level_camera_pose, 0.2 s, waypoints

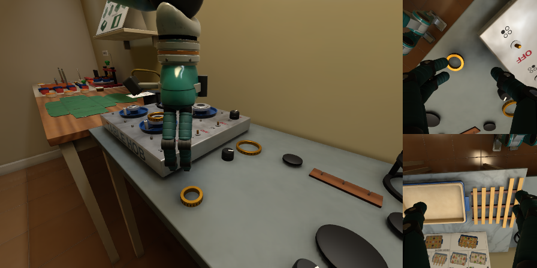R 399 -32 -308, 0 100 1, -71 0 71, 126, tips 0 -75 146, 12 74 147, -12 74 147. L -35 157 253, -2 100 0, 2 0 100, 62, tips 0 40 145, 12 -39 146, -12 -39 146. Base. Head 45 26. Camera 242, 0 44 90, 100 0 0
R600492173500600501429500571126t500500500i500500500m500500500 L491539313498600500502500600062t500500500i500500500m500500500 B500500500 E500500

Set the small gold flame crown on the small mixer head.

L495547307499600500501500600063m500499500 E499500
